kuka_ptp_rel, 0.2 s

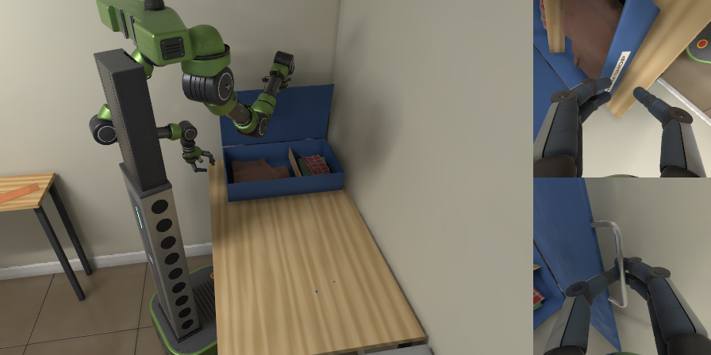R joints -31 40 83 14 -102 -29, 649 229 1268, 38 82 -44, 18 40 90, 0, tips 0 -4 142, 12 -2 145, -12 -1 144. L joints -3 -49 128 0 -82 3, 231 218 940, 60 0 -80, -80 1 -60, 30, tips 0 24 145, 12 -23 146, -12 -23 147. Torso joints 797. Base. Camera -366 -1204 1963, 45 68 -59, 83 -56 -1

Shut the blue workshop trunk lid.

R: PTP_REL {A1 0.03, A2 -0.03, A3 0.08, A4 0.02, A5 -0.03, A6 -0.01}
L: PTP_REL {A1 -0.22, A2 -0.01, A3 0.02, A4 0.00, A5 0.00, A6 0.22}
L: GRIP(29.8)
